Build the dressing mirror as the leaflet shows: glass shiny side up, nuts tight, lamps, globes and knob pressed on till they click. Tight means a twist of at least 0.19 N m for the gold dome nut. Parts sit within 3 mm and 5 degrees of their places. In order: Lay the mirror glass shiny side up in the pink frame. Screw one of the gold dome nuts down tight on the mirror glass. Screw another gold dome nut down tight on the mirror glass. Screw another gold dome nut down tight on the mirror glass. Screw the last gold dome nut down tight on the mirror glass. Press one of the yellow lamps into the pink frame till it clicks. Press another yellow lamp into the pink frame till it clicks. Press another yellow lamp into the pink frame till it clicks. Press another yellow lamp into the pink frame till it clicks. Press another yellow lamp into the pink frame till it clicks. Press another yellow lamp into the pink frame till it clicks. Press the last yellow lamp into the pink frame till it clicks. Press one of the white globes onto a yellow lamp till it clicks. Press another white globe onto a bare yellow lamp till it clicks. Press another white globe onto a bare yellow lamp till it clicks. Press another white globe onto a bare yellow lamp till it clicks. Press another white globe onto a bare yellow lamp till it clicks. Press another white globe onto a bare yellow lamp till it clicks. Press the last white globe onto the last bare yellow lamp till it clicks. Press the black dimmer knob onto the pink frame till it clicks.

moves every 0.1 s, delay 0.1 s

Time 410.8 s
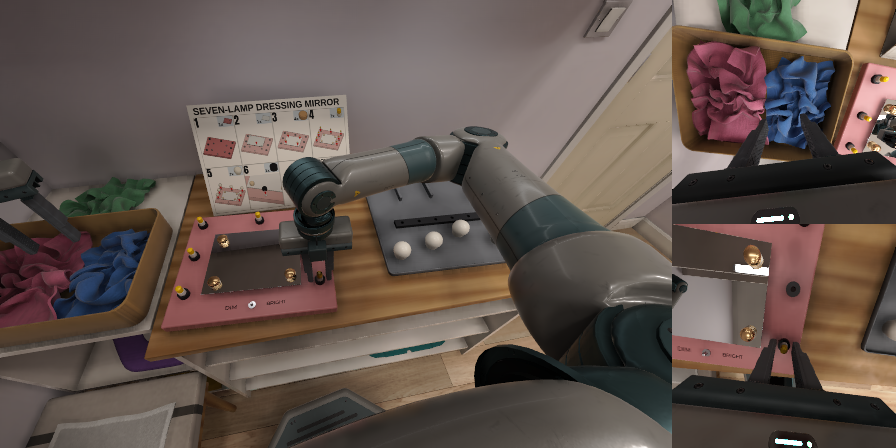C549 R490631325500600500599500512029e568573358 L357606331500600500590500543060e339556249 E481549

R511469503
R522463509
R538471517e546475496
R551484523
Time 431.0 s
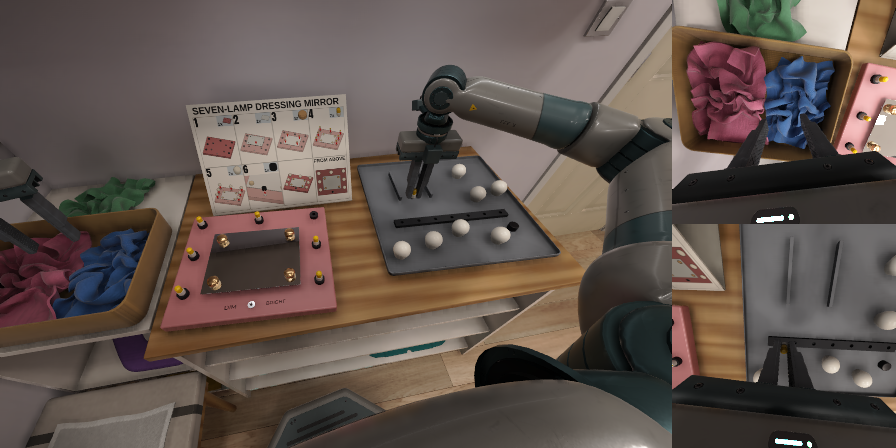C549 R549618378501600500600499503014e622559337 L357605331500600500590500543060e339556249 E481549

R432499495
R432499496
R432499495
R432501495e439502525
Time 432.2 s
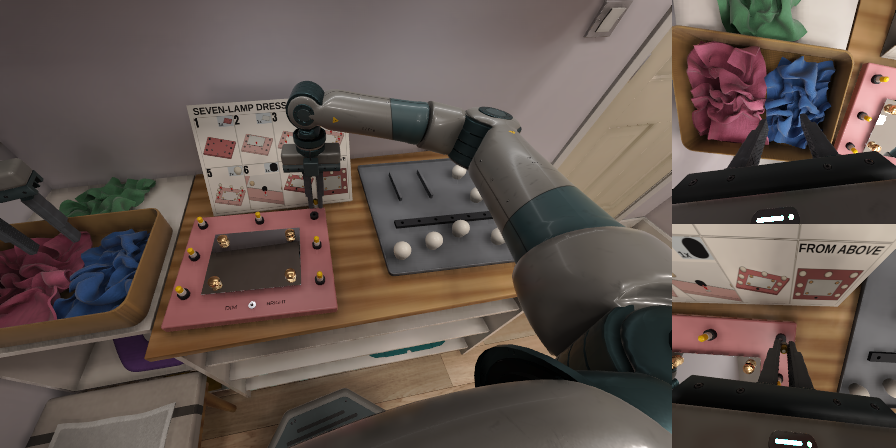C549 R486624375501600500600499503014e569565360 L357606330500600500590500543060e339556249 E481549

R500503499
hold
hold
hold
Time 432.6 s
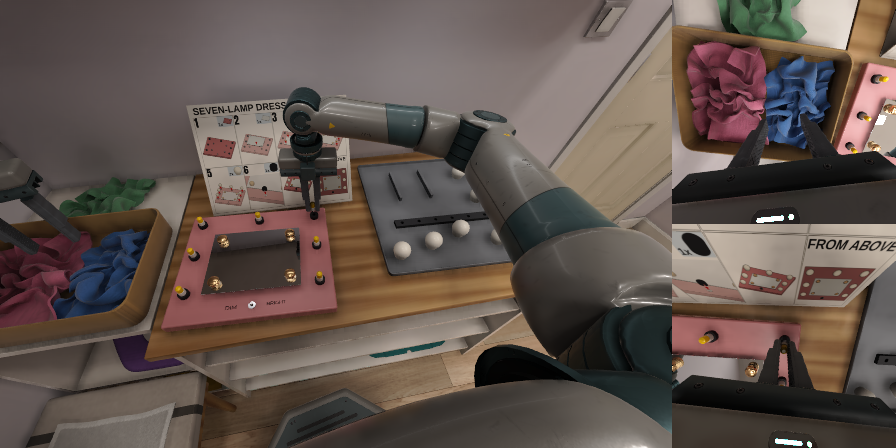C549 R484626375500600500600500503014e568566360 L357606330500600500590500543060e339556249 E481549

hold
hold
R502499500
R503500500
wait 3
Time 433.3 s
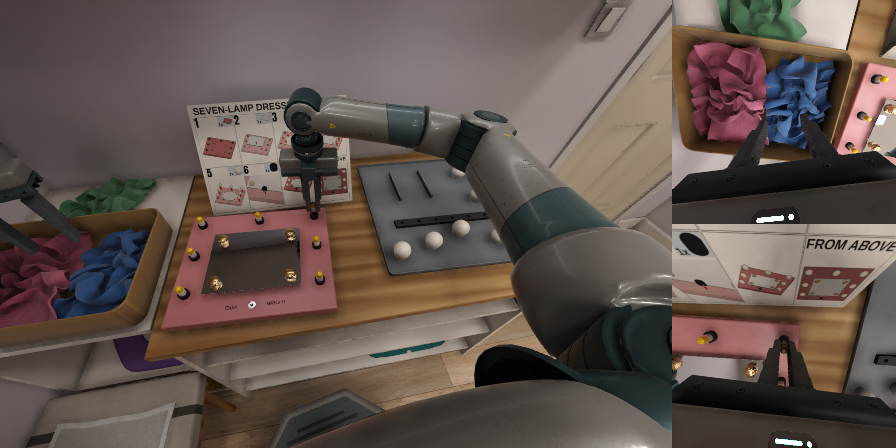C549 R485626375500600500600500503014e568566360 L357606330500600500590500543060e339556249 E481549

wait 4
R501503499
R501507499
R501510499
R501509499
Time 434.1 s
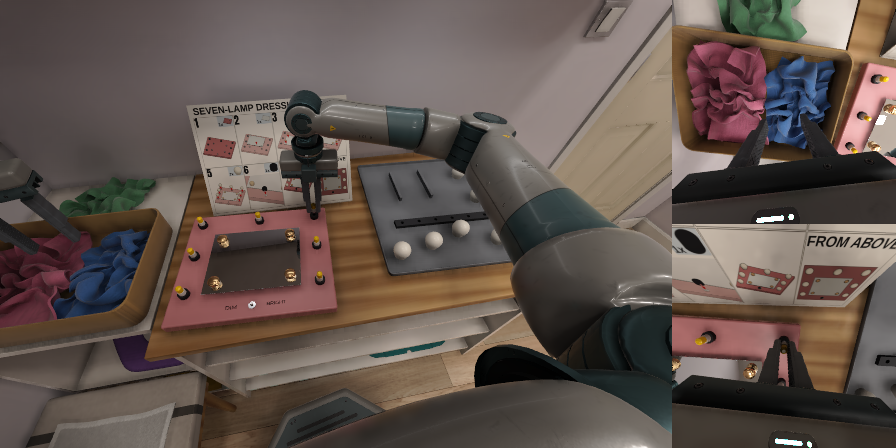C549 R485628375500600500600500503014e568567359 L357606330500600500590500543060e339556249 E481549

R501508499
R501507500
R501506500
R501505500
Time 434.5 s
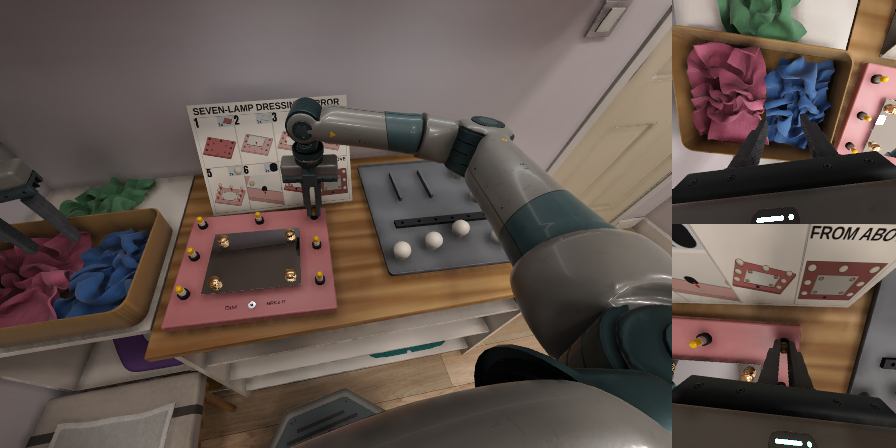C549 R485631375500600500600500503014e568569359 L357606330500600500590500543060e339556249 E481549

hold
R502503500
hold
hold
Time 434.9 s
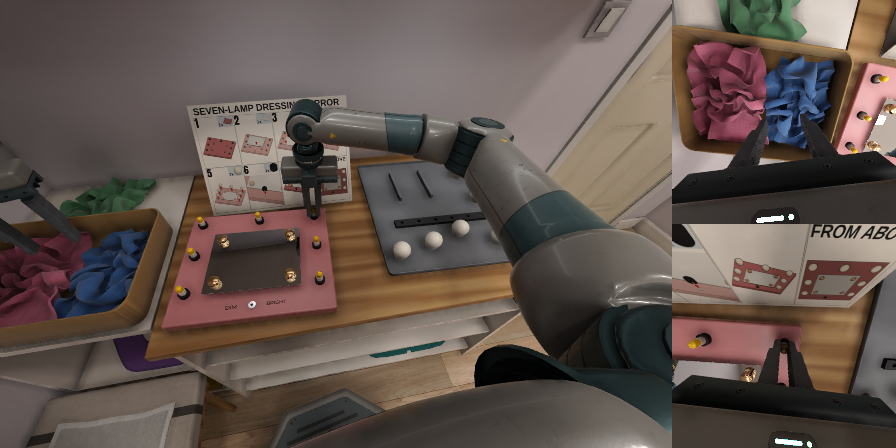C549 R485632375500600500600500503014e568569359 L357606331500600500590500543060e339556249 E481549

R502501500
R502500500
R502498499
hold
R502497499
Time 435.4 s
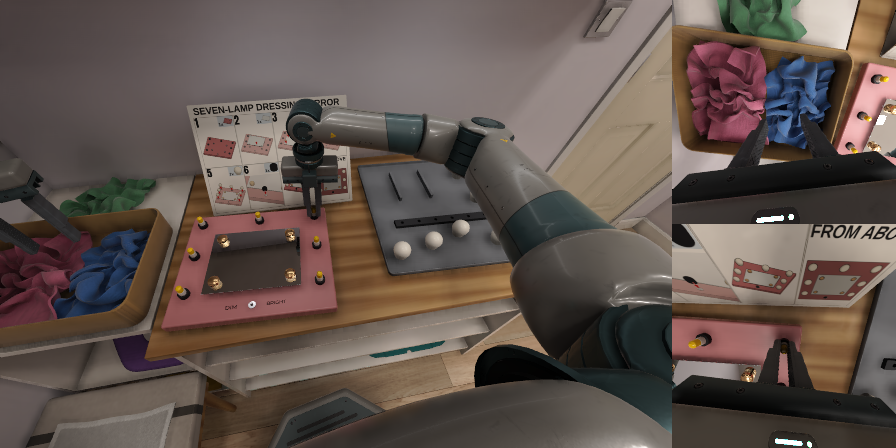C549 R485632375500600500600500503014e568569359 L357606331500600500590500543060e339556249 E481549

hold
hold
R501497500500500500515
hold
hold
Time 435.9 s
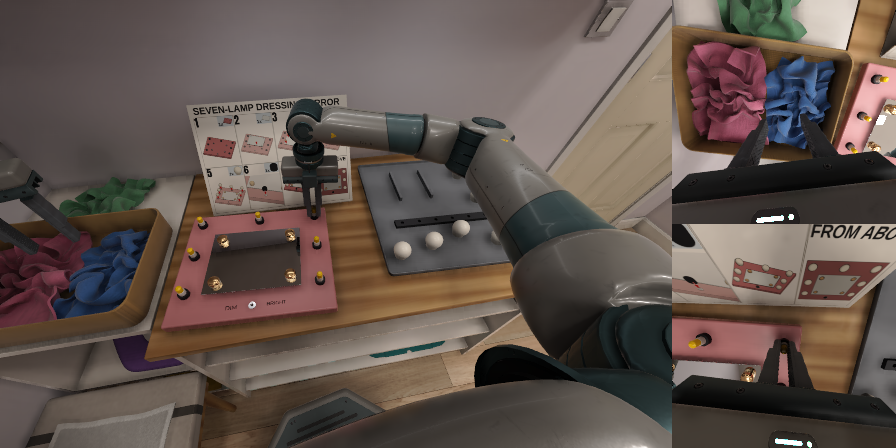C549 R485631375500600500600500503022e569569359 L357606330500600500590500543060e339556249 E481549

R501499499
hold
hold
hold
R501492499
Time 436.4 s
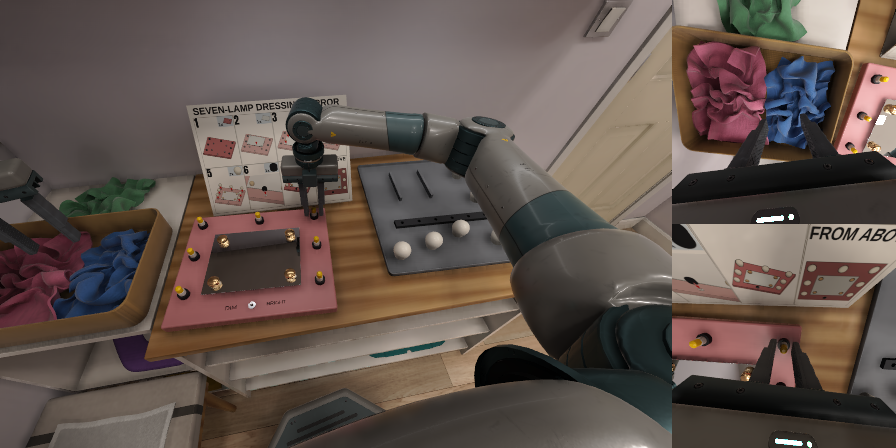C549 R485631375500600500600500503029e568569359 L357606330500600500590500543060e339556249 E481549

R503483499
R509470496
R518462491
R533470483500499500500
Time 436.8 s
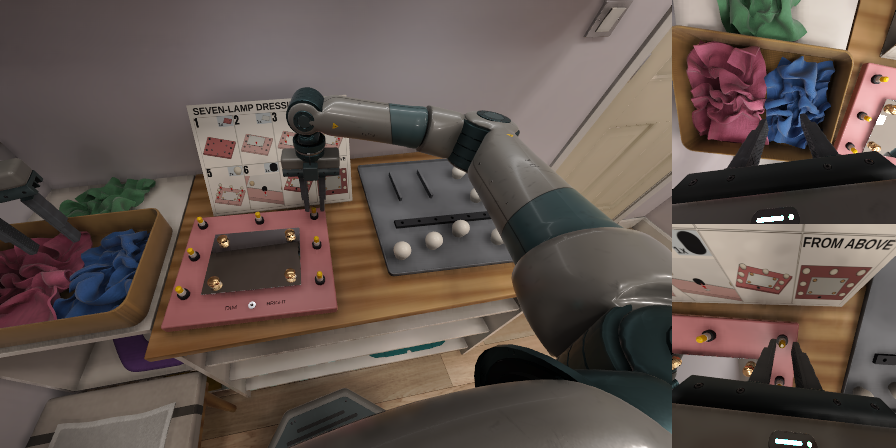C549 R486624374500600500600500503029e569566359 L357606330500600500590500543060e339556249 E481549

R547483476500498500500
R557495472500497500500
R560499470499497500526
R561500470499497499500
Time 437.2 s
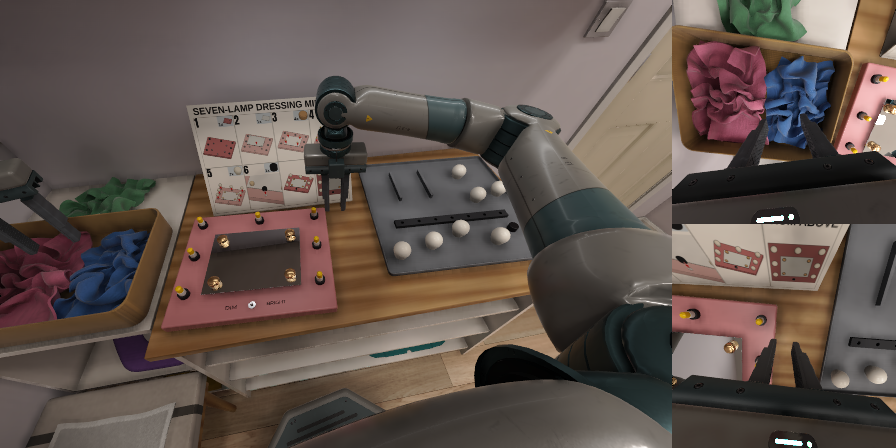C549 R502618367499600501600501506029e583563357 L357606330500600500590500543060e339556249 E481549

R560500470499497499500
R560500470
R560501469499498500500
R558504470499497500500
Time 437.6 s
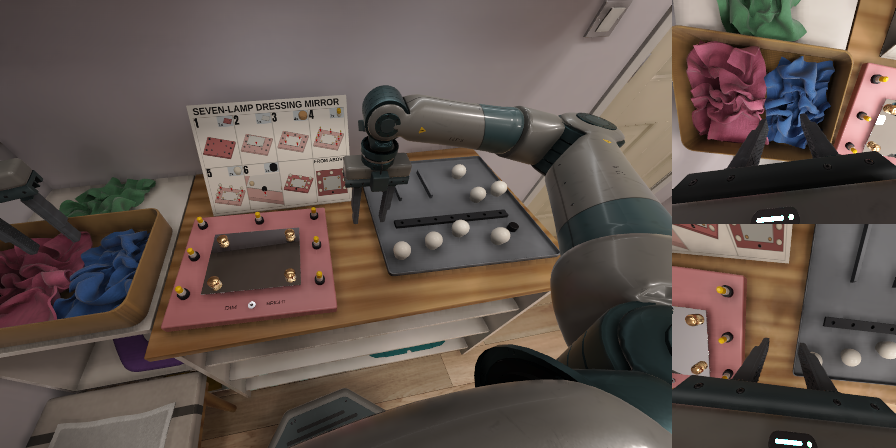C549 R523618356500600501600500509055e604563349 L357606331500600500590500543060e339556249 E481549

R553509473499497500500
R541515479
R529520485499499499500
R516519491
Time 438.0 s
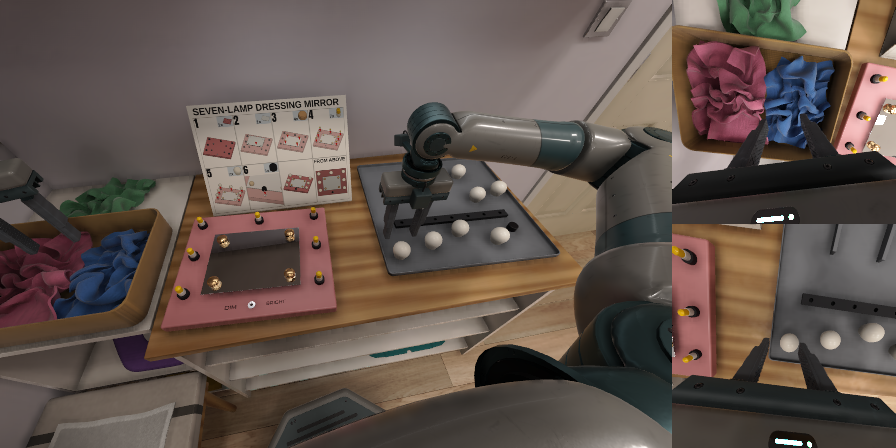C549 R539622348499600501599501512055e622562337 L357605331500600500590500543060e339556249 E481549

R508515496e505501495
R503508498e501500499
R501503499
hold
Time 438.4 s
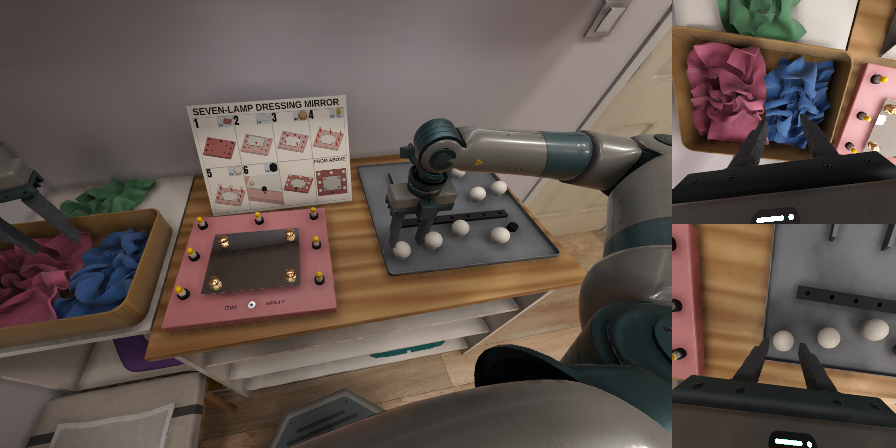C549 R542627346500600500599500512055e626563333 L357606331500600500590500543060e339556249 E481549

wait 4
R499499499
hold
hold
hold
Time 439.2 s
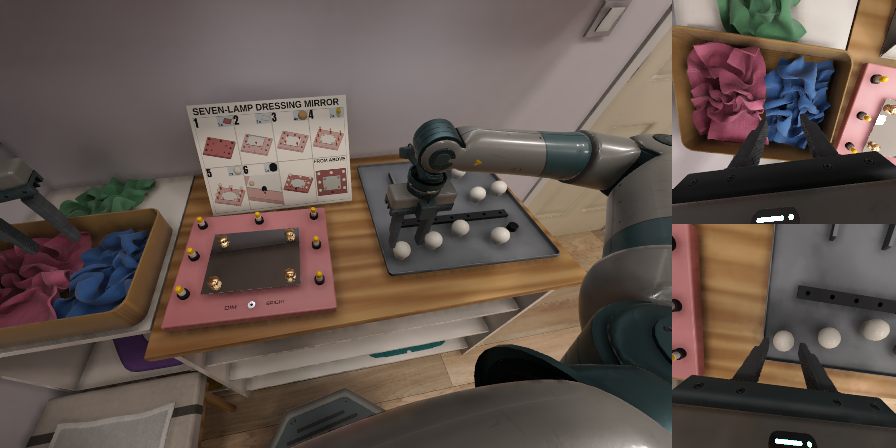C549 R542627346500600500599500512055e626563333 L357606331500600500590500543060e339556249 E481549

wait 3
R500505499
R500512499
R500519499
R501521500
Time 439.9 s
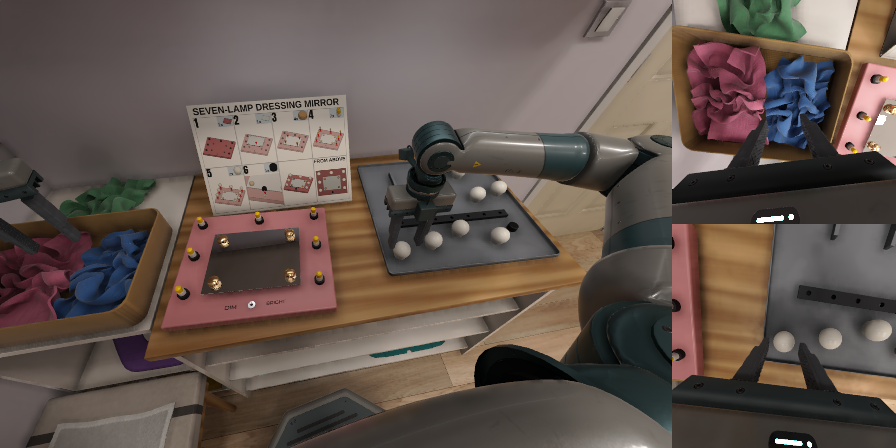C549 R542629346500600500599500512055e626564333 L357606331500600500590500543060e339556249 E481549

R501518500
R501513499
hold
hold
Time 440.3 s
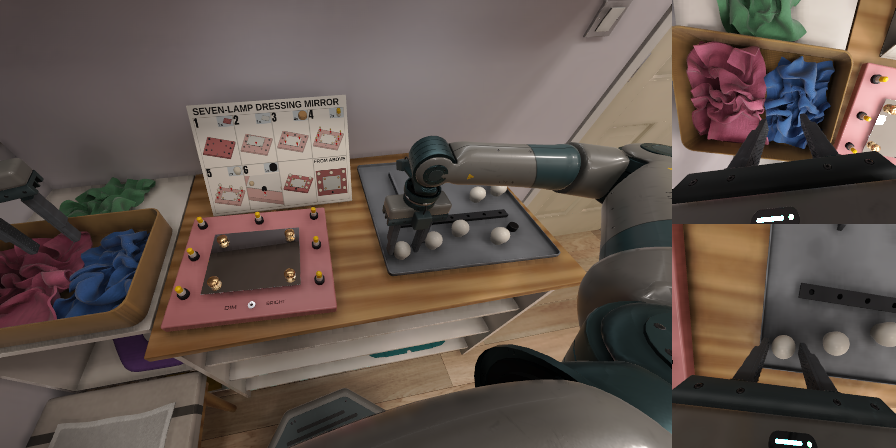C549 R542636346500600500599500512055e626567333 L357606331500600500590500543060e339556249 E481549

hold
R500500499501500500460
R500499499500500500460
R500499499500500500460
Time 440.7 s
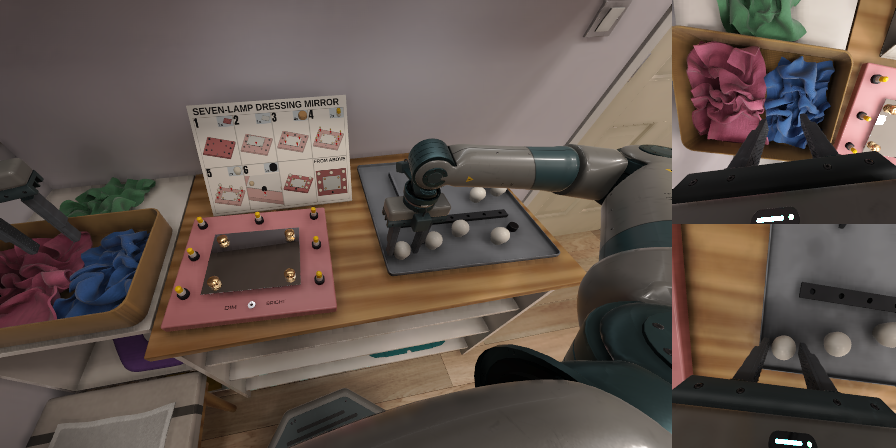C549 R542636346500600500599500512050e626568333 L357606331500600500590500543060e339556249 E481549

R500499500500500500490
R500499500500500500490
R500499500500500500490
hold
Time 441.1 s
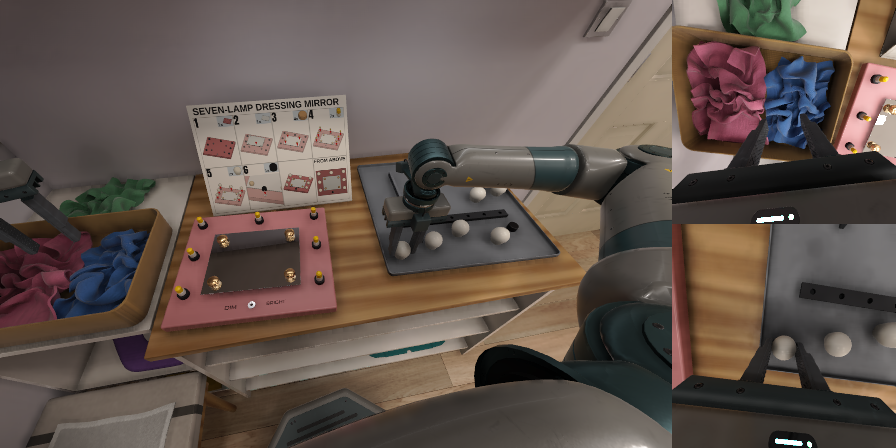C549 R542636346500600500599500512042e626568333 L357606331500600500590500543060e339556249 E481549

hold
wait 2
R501492499
R501483499
R499467498
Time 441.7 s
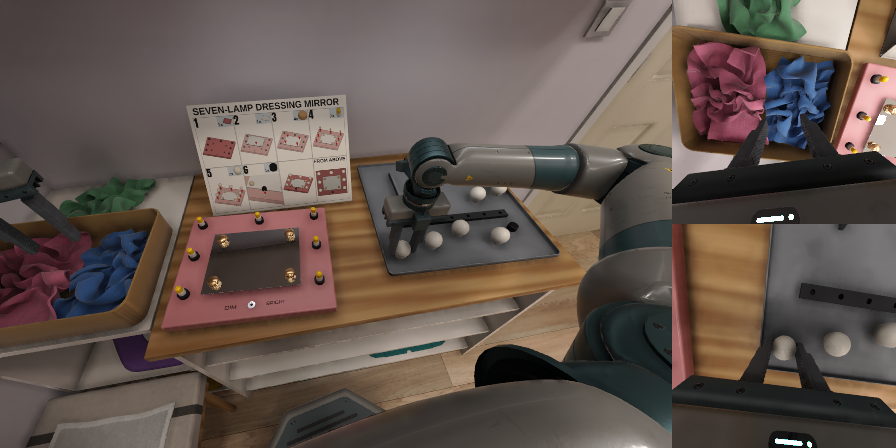C549 R542635346500600500599500512042e626567333 L357606331500600500590500543060e339556249 E481549

R494455497
R480453494
R464460490e464486531
R450475487
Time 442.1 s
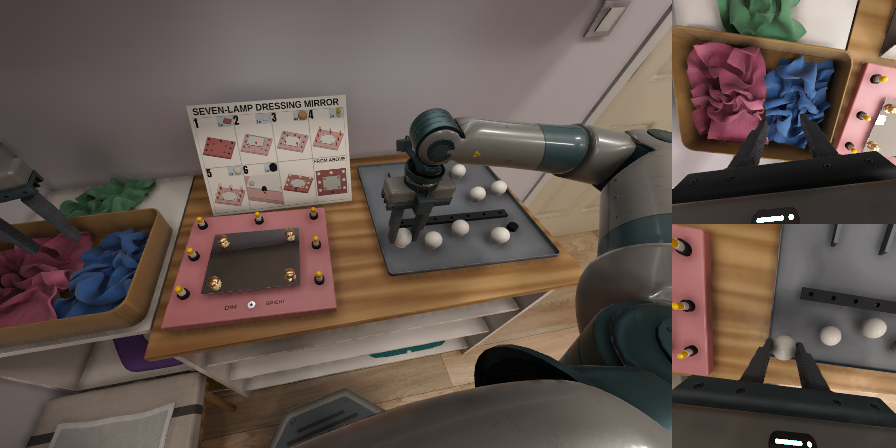C549 R538621345500600500599500512042e623563336 L357605331500600500590500543060e339556250 E481549

R442487485
R438496484
R437499483
R437499483
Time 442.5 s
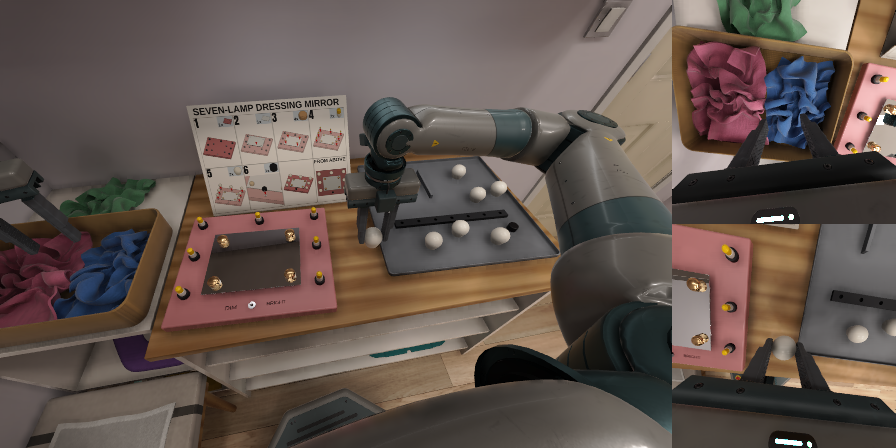C549 R518617341501600500599499512042e604562349 L357606331500600500590500543060e339556249 E481549

R437499483
R437499484e428503518
R437499483e431491515
R437499483e432483511
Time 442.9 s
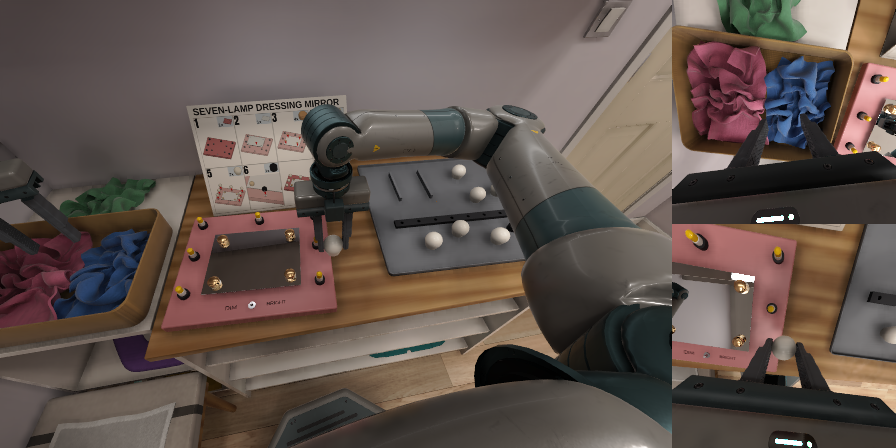C549 R495617335501600500599499512042e578564358 L357606331500600500590500543060e339556249 E481549

R438499483e432487506
R438499484e435494502
R438499484e436499498
R438499484e436500494
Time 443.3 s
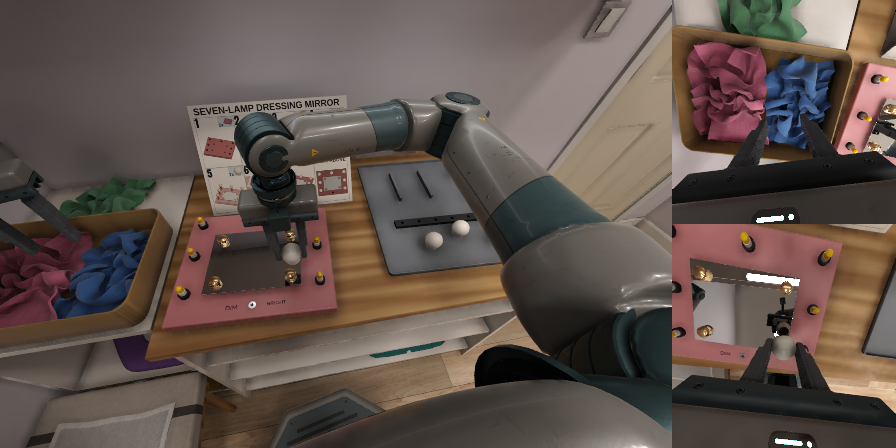C549 R473617330501600500599499512042e553559361 L357606331500600500590500543060e339556249 E481549

R438499484e435499490
R438499483
R438500483
R438500484
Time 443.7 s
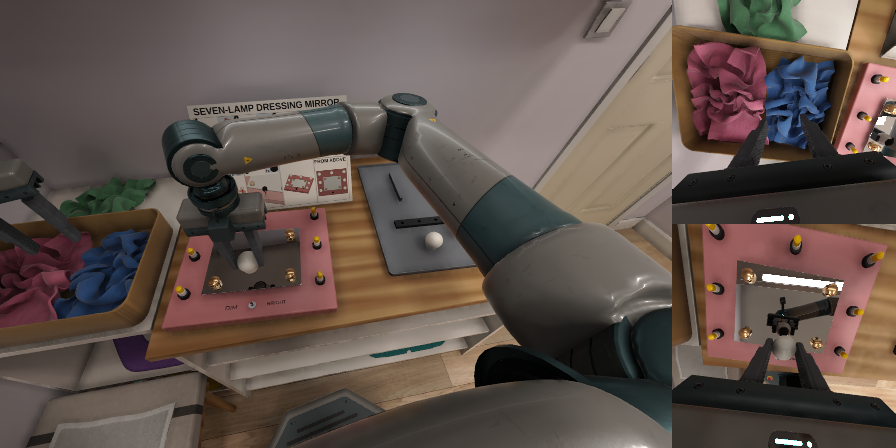C549 R451617325501600500599499512042e530558359 L357606331500600500590500543060e339556249 E481549

R438500484
R441501485
R445502486
R454504489
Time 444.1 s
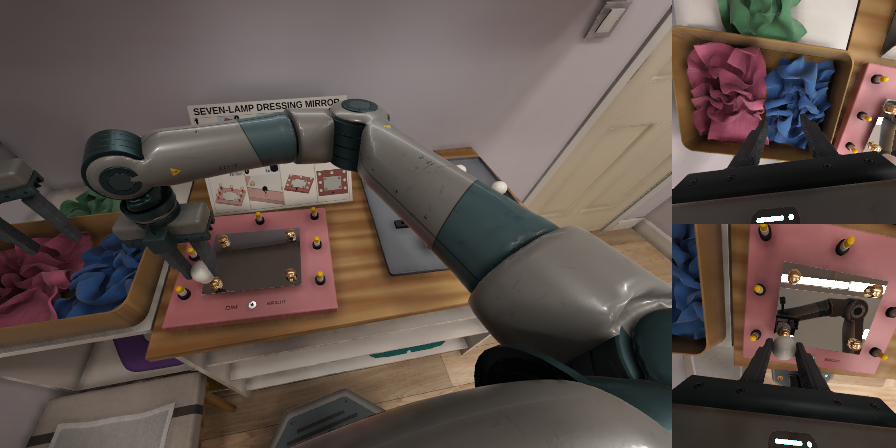C549 R429617319501600499599499512042e509557351 L357606331500600500590500543060e340556249 E481549

R463505491
R476506494
R486506496
R494504498
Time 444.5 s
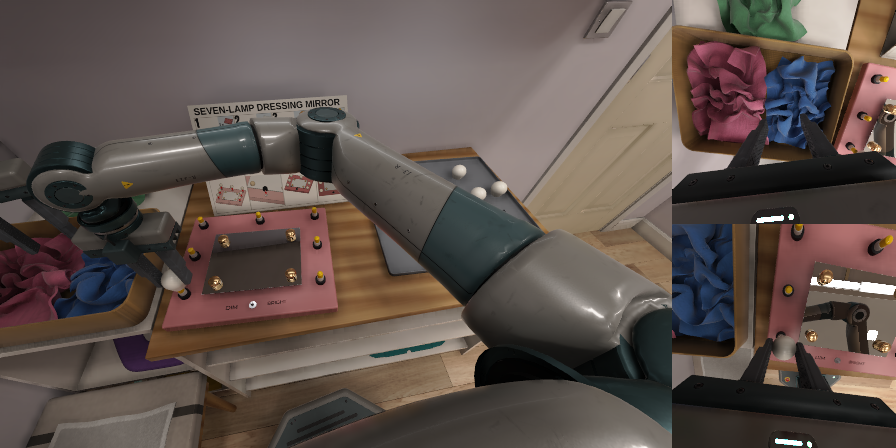C549 R416619316501600500599499512042e497558344 L358606331500600500590500543060e340556250 E481549

hold
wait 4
R502499500
hold
hold
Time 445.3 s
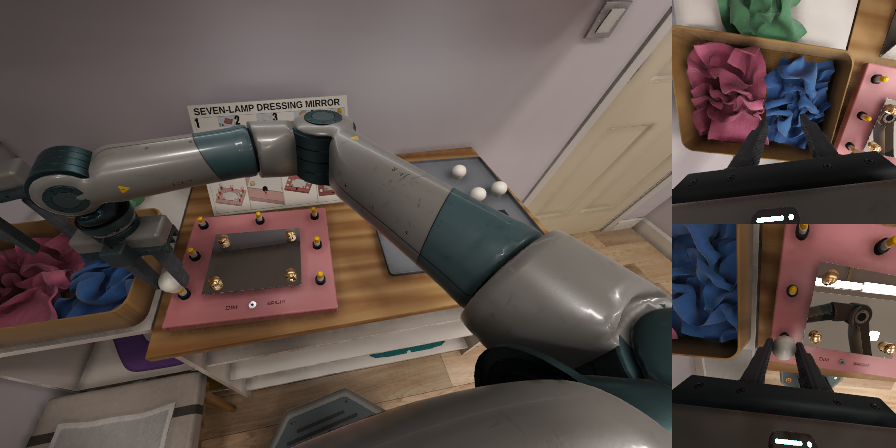C549 R415620316500600500599500512042e496558343 L358606331500600500590500543060e340556250 E481549

R502499499
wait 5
R501505499
R501512499
R502517499
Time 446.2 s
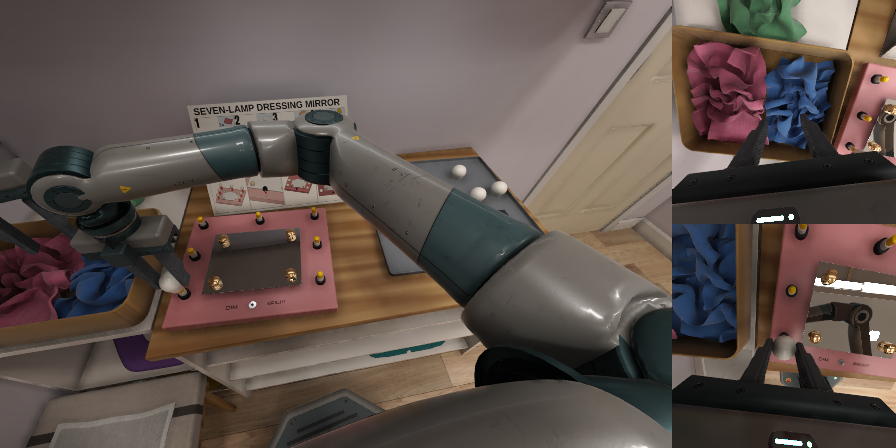C549 R415621316500600500599500512042e496558344 L358606331500600500590500543060e340556250 E481549

R502517500
R502514500
R501511500
R501509499
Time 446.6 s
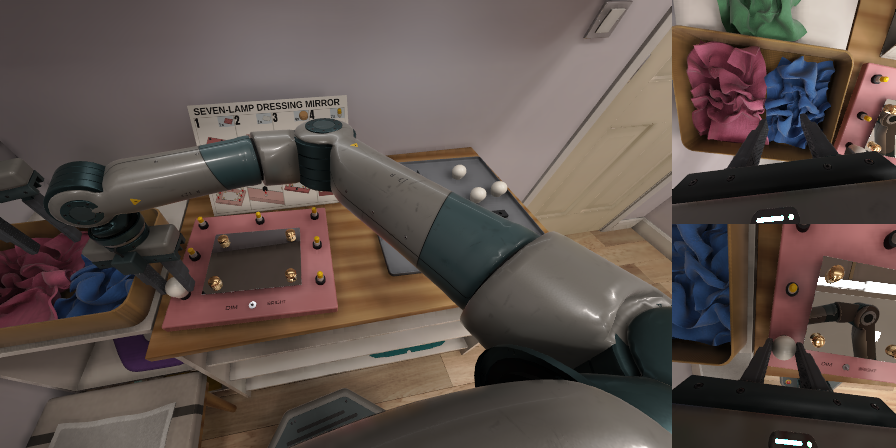C549 R416627316500600500599500512042e496562343 L358606331500600500590500543060e340556249 E481549

R501508499
R501508499
R501507500
hold
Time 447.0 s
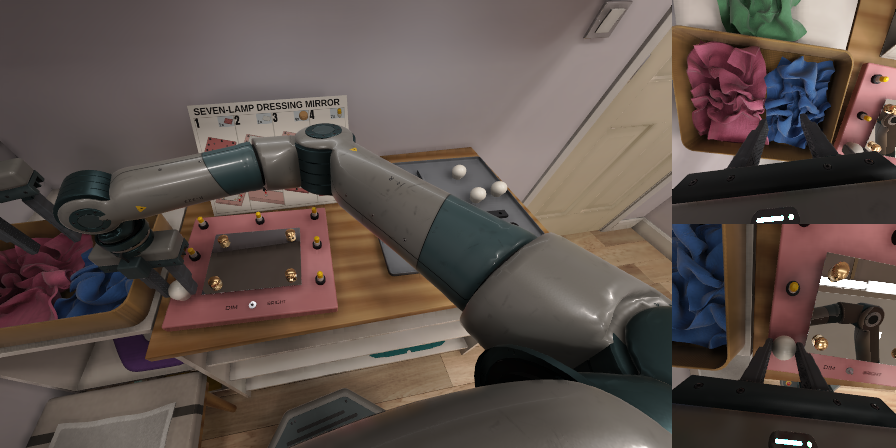C549 R416630316500600500599500512042e496564343 L358606331500600500590500543060e340556250 E481549

hold
R502500499
R502497499
hold
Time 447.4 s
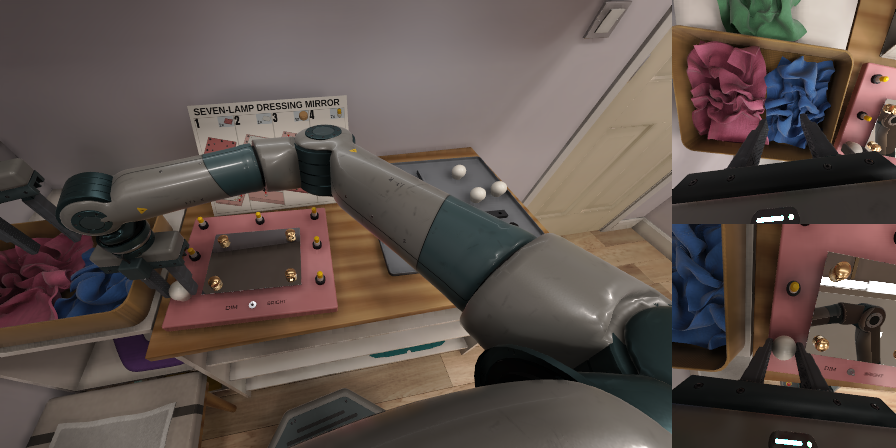C549 R415631316500600500599500512042e496564343 L357606331500600500590500543060e340556250 E481549

hold
hold
R502497499500500500516
hold
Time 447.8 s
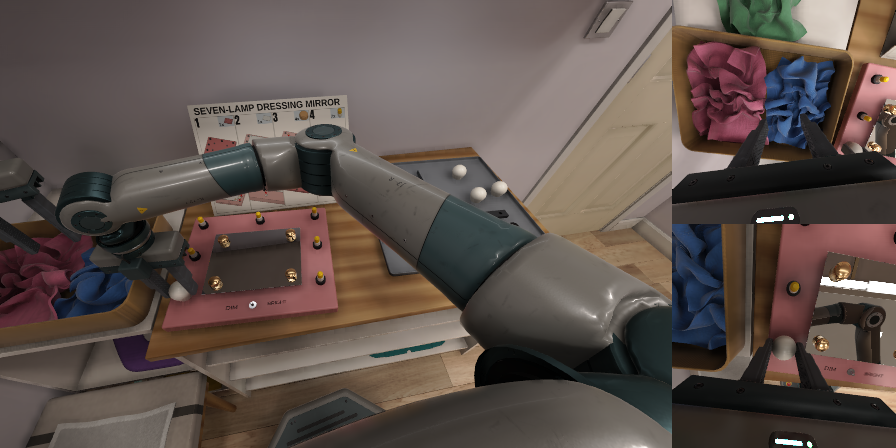C549 R416631316500600500599500512045e496564343 L358606331500600500590500543060e340556249 E481549

hold
R501499500
hold
hold
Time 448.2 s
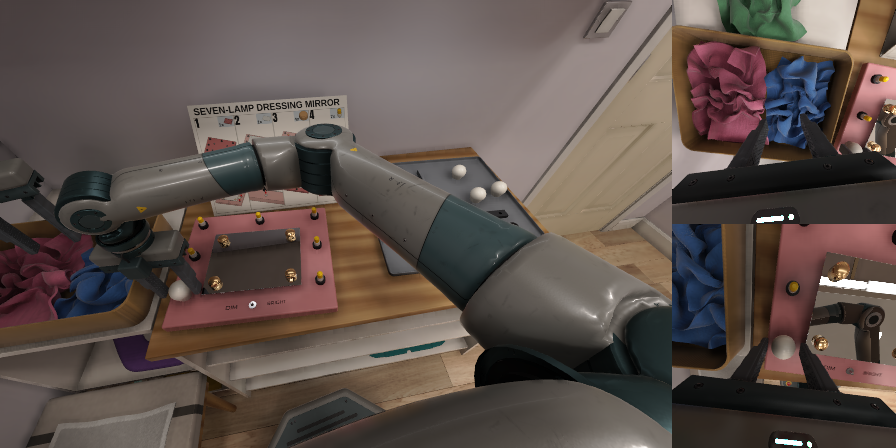C549 R416630316500600500599500512058e496564343 L357606331500600500590500543060e340556250 E481549

hold
R501491499
R503482500
R512471502
R524466505
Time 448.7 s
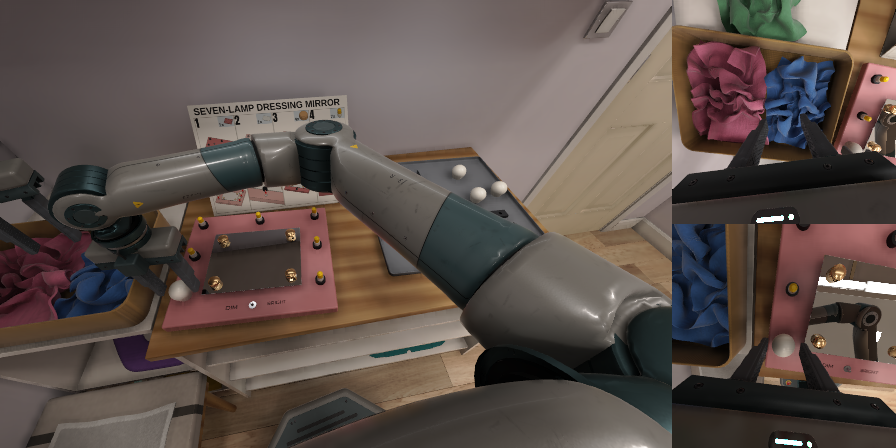C549 R416627316500600500599500512058e496562343 L358606331500600500590500543060e340556249 E481549

R541473510
R556485514500500500500e548499526
R564495516
R567498517
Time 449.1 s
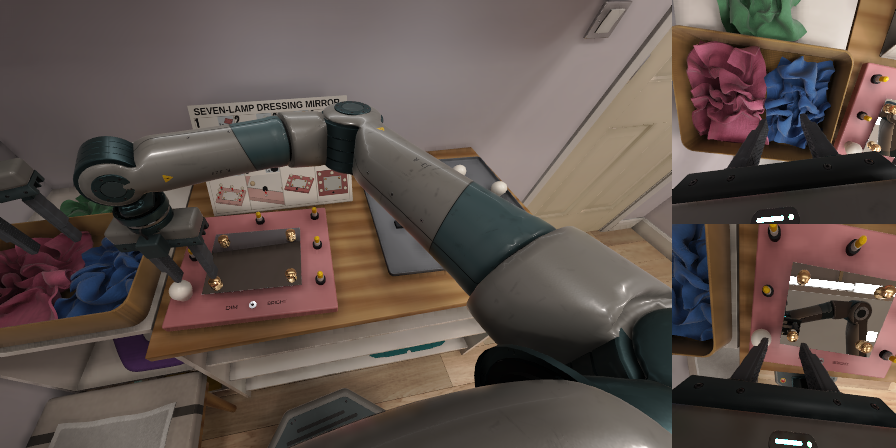C549 R430619320499600500599501512058e507558350 L358606331500600500590500543060e340556250 E481549

R568500517
R568500516
R568500516
R568500516
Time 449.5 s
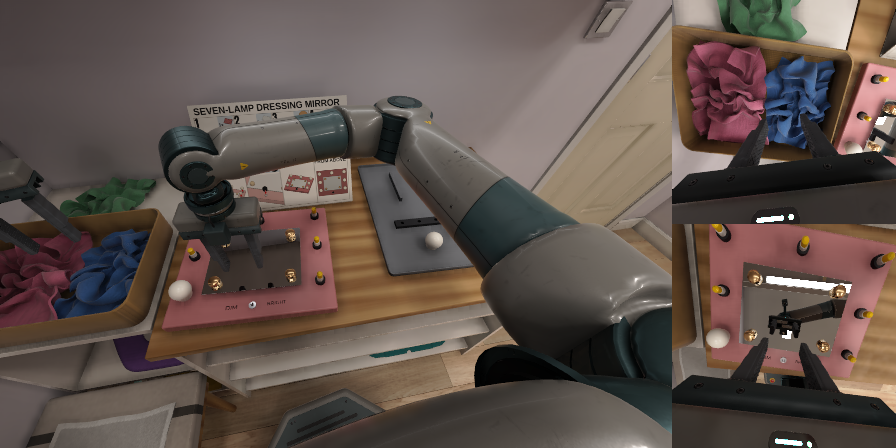C549 R453618326499600501599501512058e529559358 L357606331500600500590500543060e340556249 E481549

R568500516
R568500516
R568500517
R568500517
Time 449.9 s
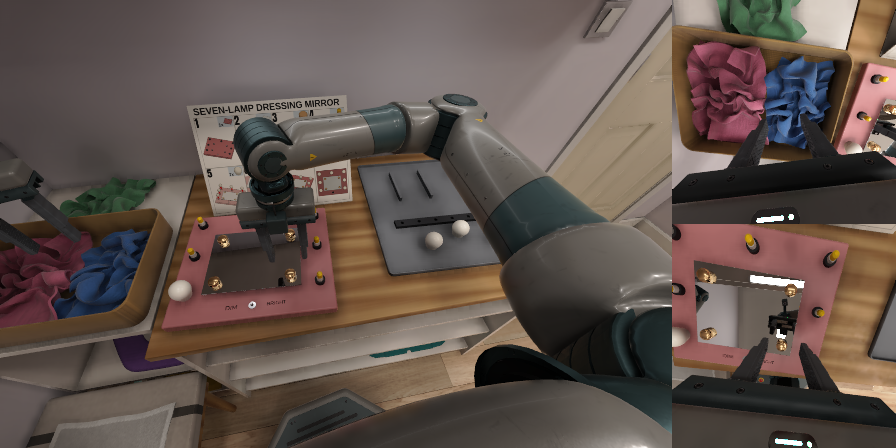C549 R477619332499600500599501512058e553560361 L357606331500600500590500543060e339556249 E481549

R567500517
R567500516
R567499516
R567499516
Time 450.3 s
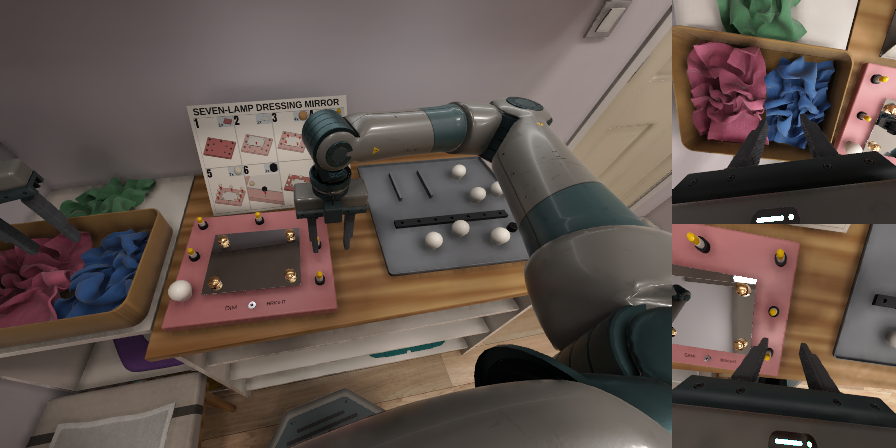C549 R500619338499600500599501512058e579560358 L357606331500600500590500543060e339556249 E481549

R567500516e573496472
R567500516e572495467
R567500516e569492463
R567500517
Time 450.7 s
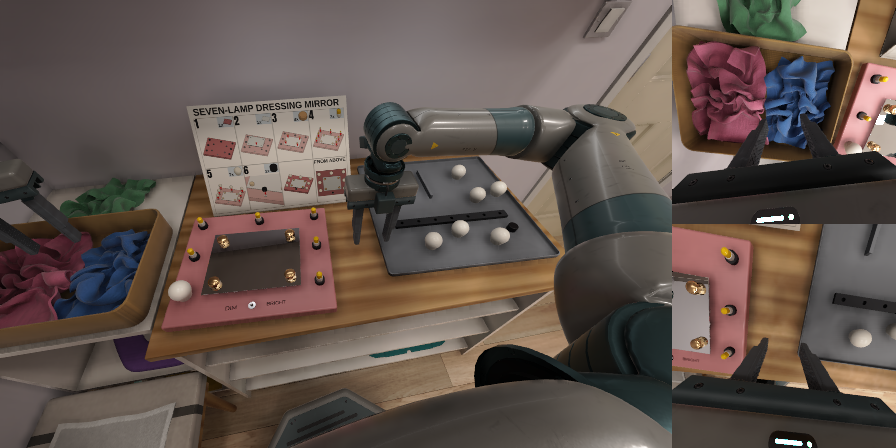C549 R523619344499600500599501512058e605559349 L357606331500600500590500543060e339557249 E481549

R567501517
R566502516
R564506515
R559509515
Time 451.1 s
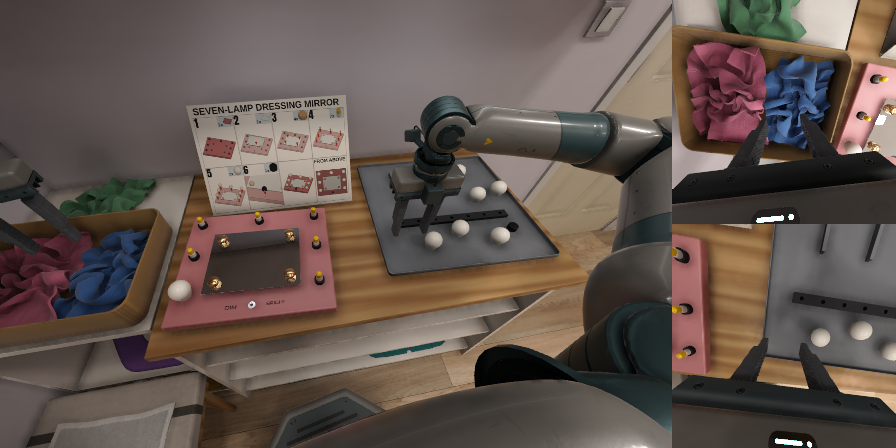C549 R546619350499600500599501512058e627557333 L357606331500600500590500543060e339556249 E481549

R549514512
R537516509
R523516505
R512513503
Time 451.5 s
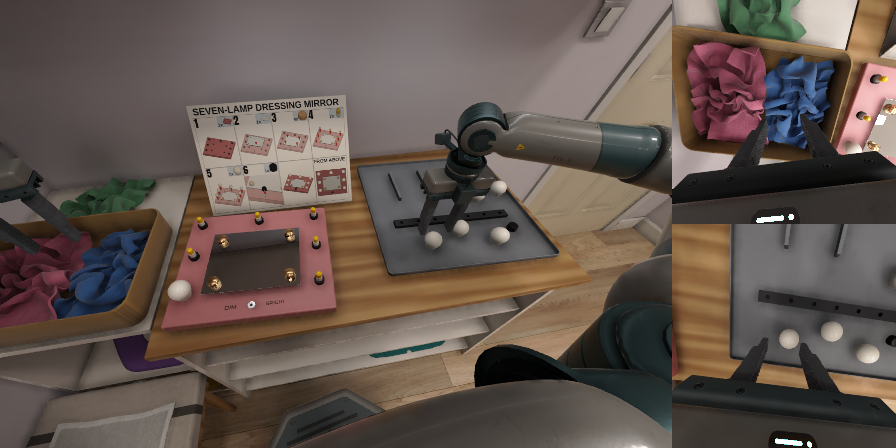C549 R563625354500600500599501512058e639556319 L357606331500600500590500543060e339556250 E481549

R505508500
hold
hold
hold
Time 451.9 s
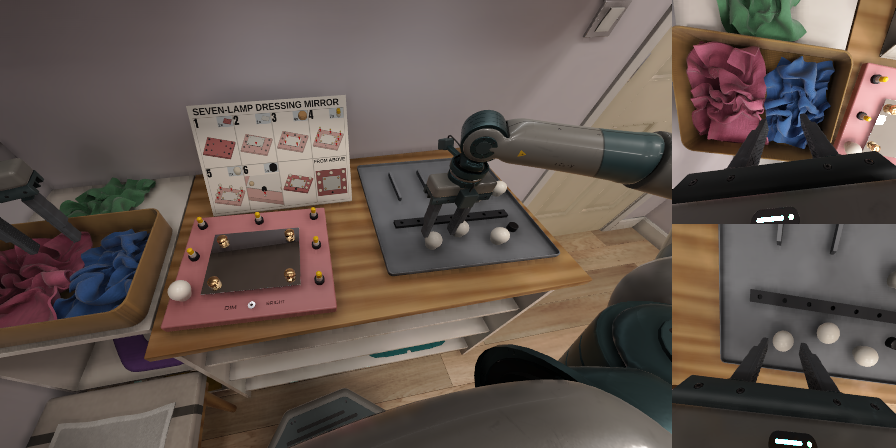C549 R565627354500600500599500512058e641557317 L357606331500600500590500543060e339556249 E481549

hold
hold
R499499499
R498499499
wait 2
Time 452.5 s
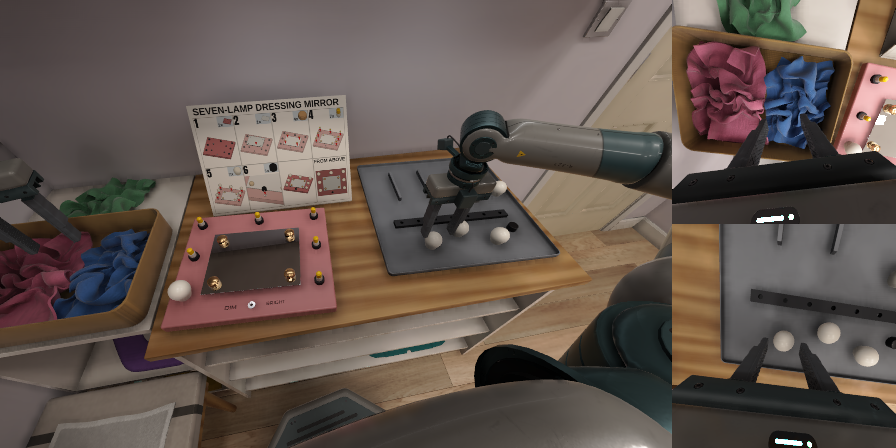C549 R564627354500600500599500512058e641557317 L357606331500600500590500543060e339556250 E481549

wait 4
R500505500
R501511500
R501518499
R501521499
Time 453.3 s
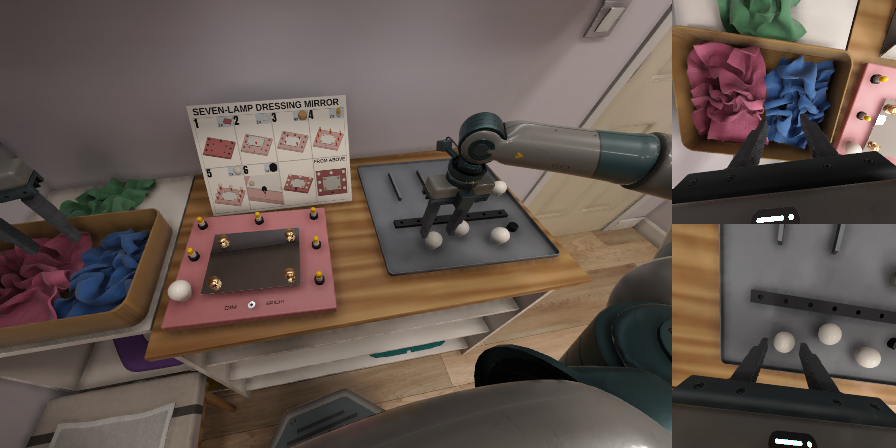C549 R564629354500600500599500512058e641557318 L357606331500600500590500543060e339556250 E481549

R500518499
R500513499
hold
R500502499
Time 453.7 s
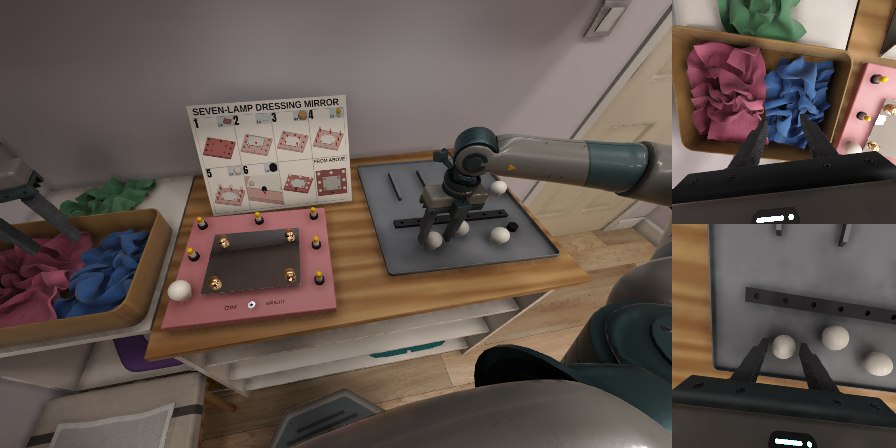C549 R564636354500600500599500512058e640559318 L357606331500600500590500543060e339556249 E481549

hold
R500500499500500500460
R500499499500500500460
R500499499500500500460
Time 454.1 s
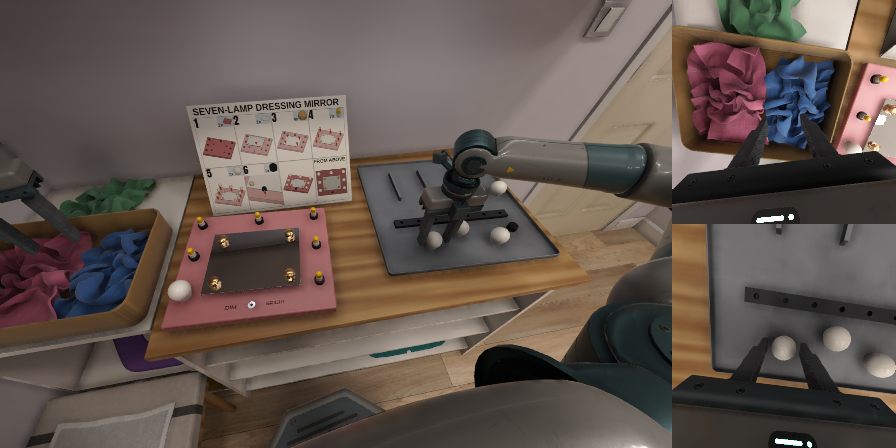C549 R564636354500600500599500512047e640560318 L357606331500600500590500543060e339556250 E481549

R500499499500500500490
R500499499500500500490
R500499499500500500490
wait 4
R500492499
R500482499
R500465499e502488500
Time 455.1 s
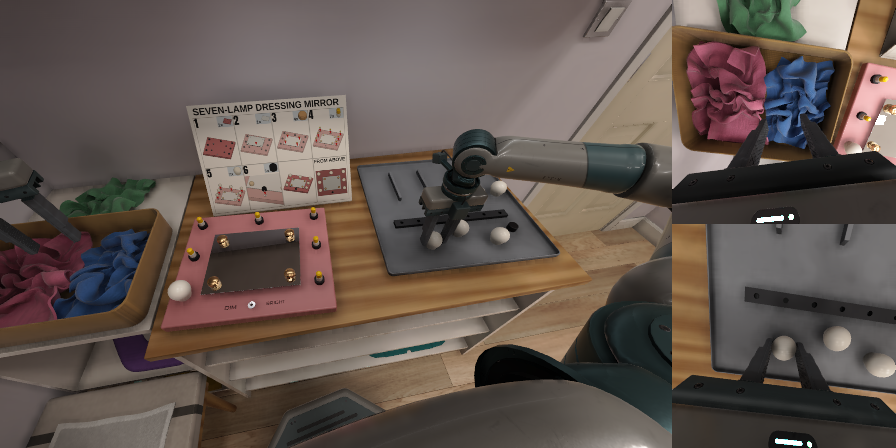C549 R564636354500600500599500512042e640560318 L357606331500600500590500543060e339556249 E481549

R497452499e500485503
R484448498500500500500e491487514
R469454496e478492528
R453469495e465497541
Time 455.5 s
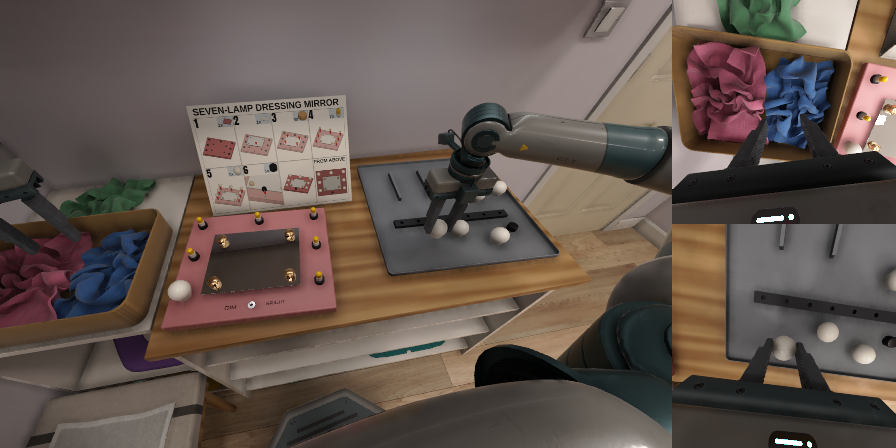C549 R562622354500600500599500512042e640555319 L357606331500600500590500543060e339556250 E481549

R442484494e455499548
R436494493
R435497493
R434499492
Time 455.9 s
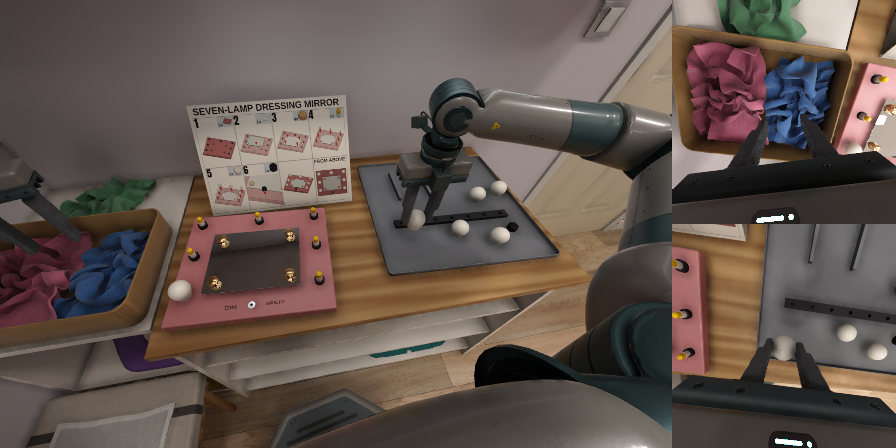C549 R544614353500600500599500512042e626554334 L357606331500600500590500543060e339556249 E481549

R434499492
R434499493
R435499493e436501532
R435499493
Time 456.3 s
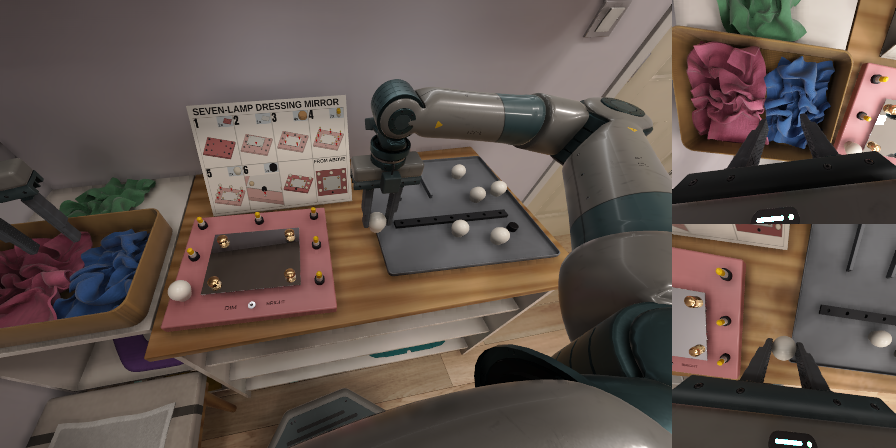C549 R521614351501600500599499512042e605556349 L357606331500600500590500543060e339556249 E481549

R435499493
R434499493
R434499493
R435499493
